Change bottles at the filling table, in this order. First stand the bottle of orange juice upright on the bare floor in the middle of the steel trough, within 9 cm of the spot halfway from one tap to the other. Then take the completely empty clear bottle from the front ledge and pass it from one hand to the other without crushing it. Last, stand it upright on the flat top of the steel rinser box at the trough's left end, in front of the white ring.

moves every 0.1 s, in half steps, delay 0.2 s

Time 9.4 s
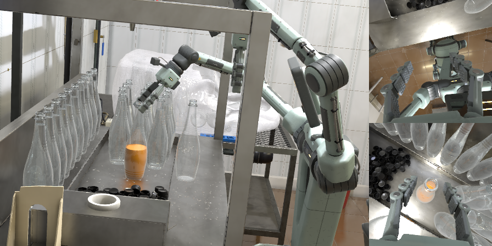C514 R473612735439577480469500595070e575589797 L544572650500600500504500600082e592550591

hold
R503492501 L496506500502502504500
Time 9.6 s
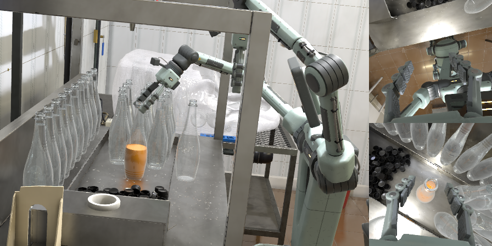C514 R473612735439577480469500595070e575589797 L545572650500600500504500600082e592550591

R508478503 L487520501503508512500
R517458503 L483532501506514519500
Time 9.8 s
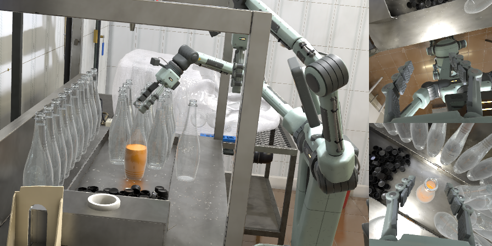C514 R473612735439577480469500595070e575589797 L544572650499600500505500600082e592551591

R525438506 L480536500509516525500
R536426506501498502500 L480534500510518526500e499534445
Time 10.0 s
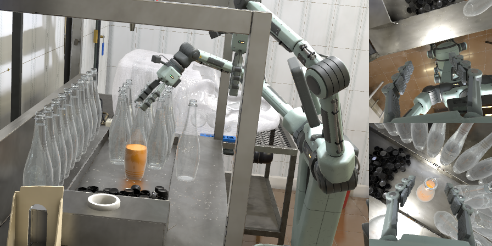C514 R475607735439577480469500595070e576587797 L542576650492600503510498599082e593552587

R549426502500494500500 L481532502510518526500e490544443
R561436494500490500500 L481530502512518526500e488548444
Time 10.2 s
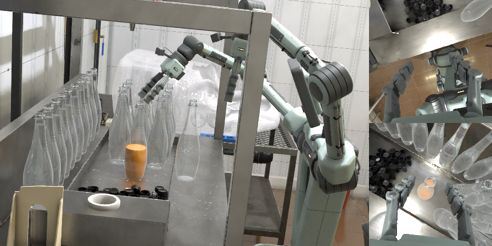C514 R479599736439576480469500595070e578585797 L540580650482598507517496598082e593556581

R574452484500488500500 L481530502512518526500e486552445
R583472475500486500500 L483528501511518528500e487554447
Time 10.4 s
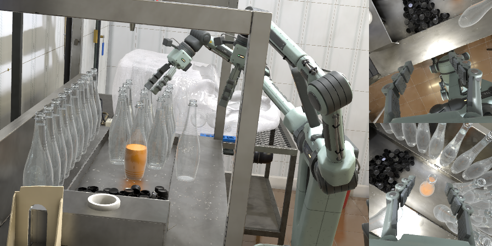C514 R486592736439576477465500594070e581583798 L538583650473595513525494597082e591561575

R587490469502484499500 L483528501511518528500e488558450
R588502467501484497500 L483528501510518526500e487560453
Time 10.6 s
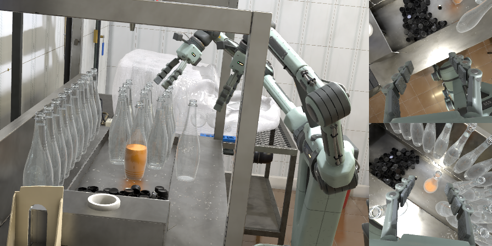C514 R495588733440576474460500592070e585583800 L536587650464591519532493594082e590567569

R589504464499486498500 L482528499510518526500e495558456
R585506466499486498500 L483528501510518526500
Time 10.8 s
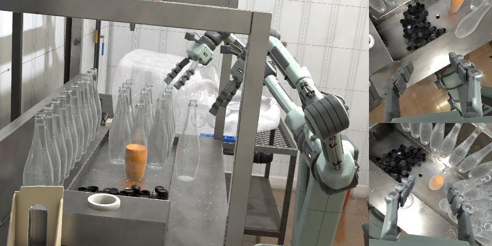C514 R505588729442576471455499589070e589583803 L534590651456586525539493592082e588574563

R580506468499488498500e525504513 L483530501510518526500
R565506473499490498500e521500508 L481532502510518526500
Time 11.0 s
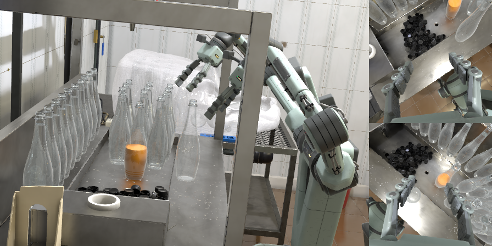C514 R515588725444576468450499587070e592584805 L532593651449580532546494588082e589580559

R546504479 L480534500510518526500
R526504488499496498500 L483534501508516523500
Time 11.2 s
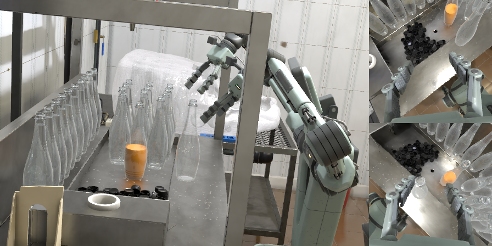C514 R522589722445576466447500585070e594584806 L530596651444573539553496585082e591587554

L485532500508514518500
L487522501506510513500
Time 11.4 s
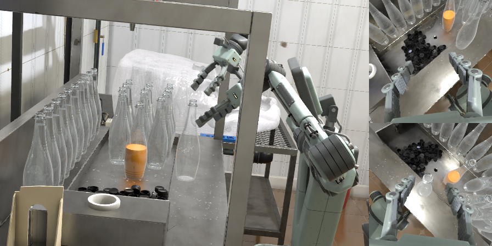C514 R526589721445576465446500584070e595585807 L528600651440566545559498581082e592593551

hold
hold
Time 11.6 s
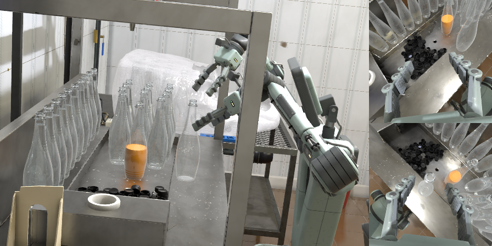C514 R526589721446576465446500584070e595585807 L526603651438562549562500578082e594598548

hold
hold
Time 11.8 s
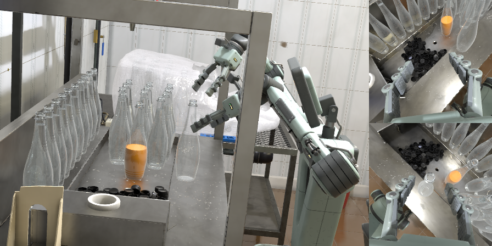C514 R526589721446576465446500584070e595585806 L526603651438561549562500578082e594598548

hold
hold
hold
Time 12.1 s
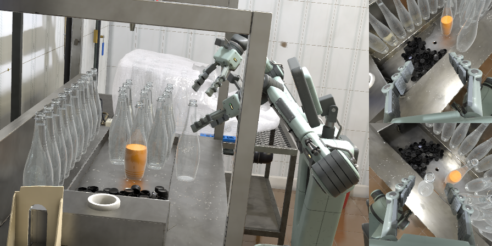C514 R525589721446577465446500584070e595585806 L526603651438562549562500578082e594598548

hold
R491516495
R483532488
R475546483
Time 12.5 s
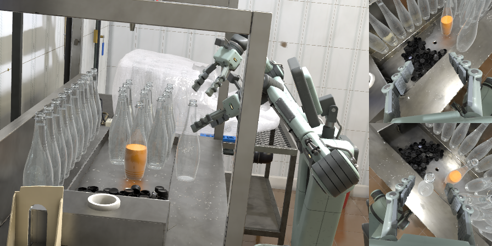C514 R525591720446576465446500584070e595585806 L526603651438562549562500578082e594598548

R472552482
R478544486
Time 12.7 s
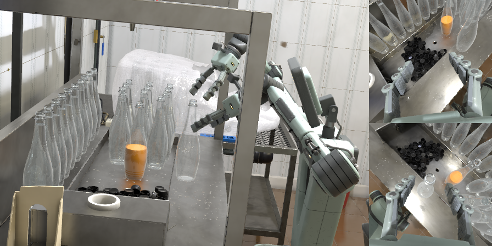C514 R522596718446577465446500584070e593586806 L526603651438562549562500578082e594598548

R484528490e495500498
R493512494
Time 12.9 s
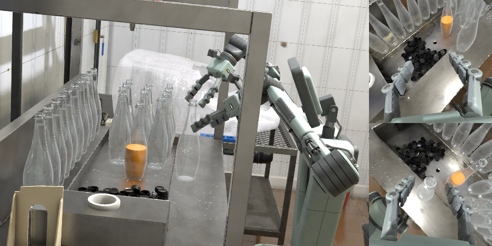C514 R520600717446577465446500584070e592587806 L526603651438562549562500578082e594598548

R499502498
hold
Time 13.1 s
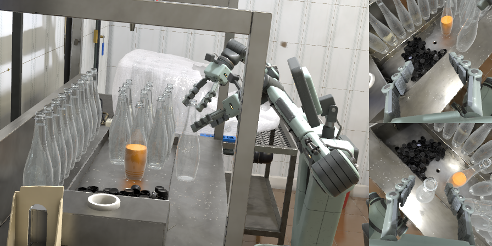C514 R518602716446577465446500584070e591587806 L526603651438562549562500578082e594598548

hold
R500500500500500500461
hold
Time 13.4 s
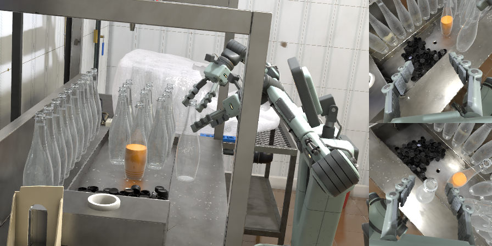C514 R518603716446576465446500584070e591587806 L526603651438562549562500578082e594598548

hold
hold
hold
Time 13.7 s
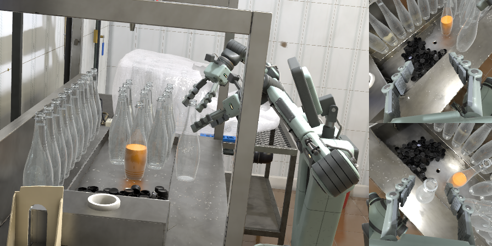C514 R518603716446576465446500584063e591587806 L526603651438562549562500578082e594598548

hold
hold
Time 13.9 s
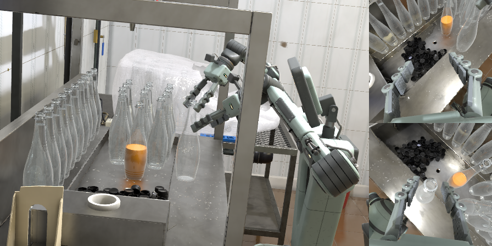C514 R518603716446576465446500584038e591587806 L526603651438562549562500578082e594598548

hold
R500494500 L500502509501502502500
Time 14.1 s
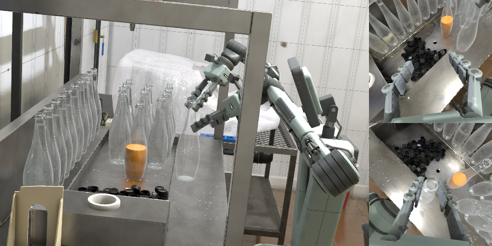C514 R518603716446576465446500584032e591587806 L526603651438562549562500578082e594598548

R500482500 L498504525502504504500
R496466491500498500500 L496506546505506506500
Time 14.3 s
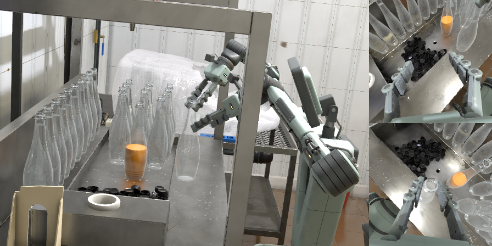C514 R518602716446577465446500584032e591587806 L526603651438561549562500578082e594598548

R492452477500494500500 L496508568511512510500
R488452464500492500500 L494510584515516513500e469482519
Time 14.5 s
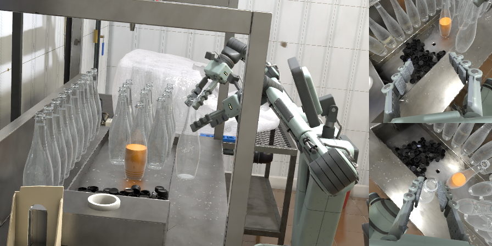C514 R518599715446576465445500584032e590585805 L526604657438559552564500577082e591596550

R485462452500490500500 L494510593516520517500e464482523
R486474454500492500500 L496510594516520517500e457486526
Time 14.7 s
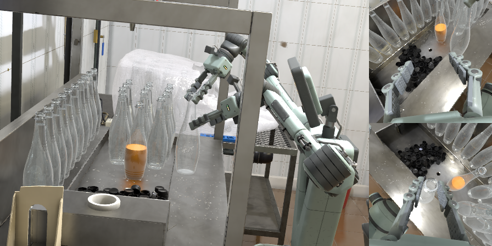C514 R517593711448577463443500582032e587582801 L525605666439553558569499573082e588594552

R487484466501494502500 L496510588516518515500e452488530
R494492481 L498508573512514512500e456490529
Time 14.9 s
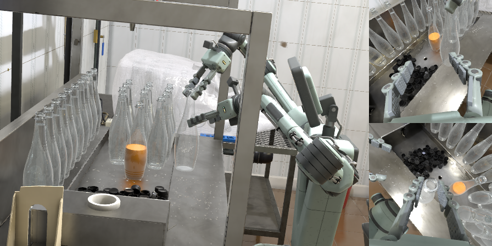C514 R515590706449577462440500580032e584579797 L525606677440546566574500567082e583592555

L500506553508510507500e467492524
L500502529
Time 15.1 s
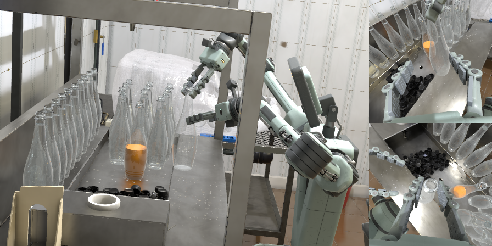C514 R514589704449577461439500579032e582578795 L524607685442540571578500563082e578591559

R500500500 L500500511503502501500
hold
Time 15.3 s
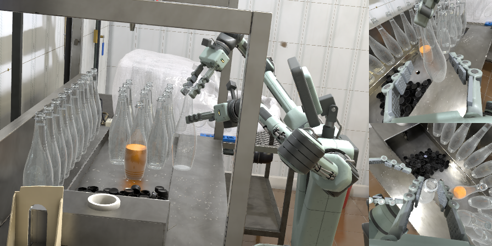C514 R514589703449577461439500579032e582578795 L524608688443538573579500562082e576590560

hold
L487502515
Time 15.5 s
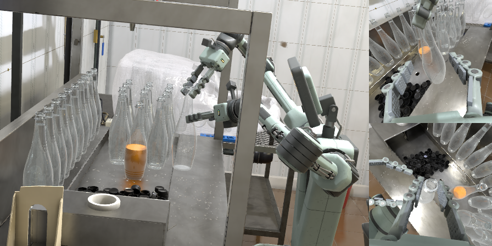C514 R514589703449577461439500579032e582578795 L524607689443537573579500561082e575590561

L473502532
L462500548
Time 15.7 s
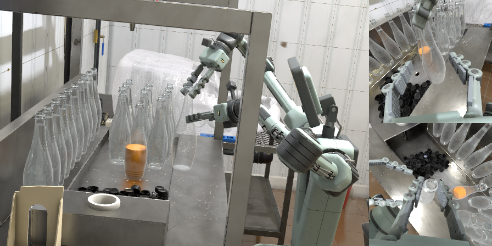C514 R514589703449577461439500579032e582578795 L523608690443537573579500561082e574590562

L459498554
L463500545
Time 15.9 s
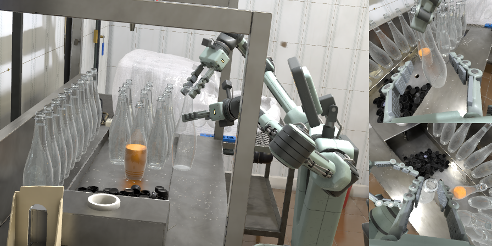C514 R514589703449577461439500579032e582578795 L520608694443538573579500561082e571589564

L475500531
L489498514
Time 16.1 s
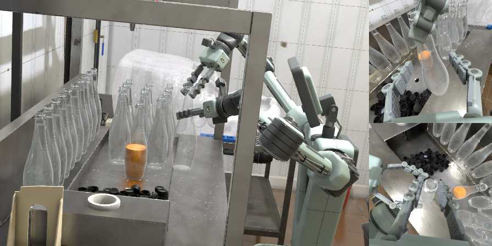C514 R514589703449577461439500579032e582578795 L515608701443538573579500561082e564587572

hold
hold
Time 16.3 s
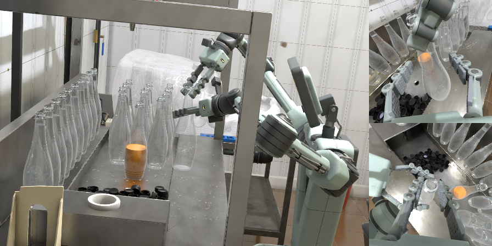C514 R514589703449577461439500579032e582578795 L513608703443538573579500561082e562586574

L500500500
L500500500500500500461
hold
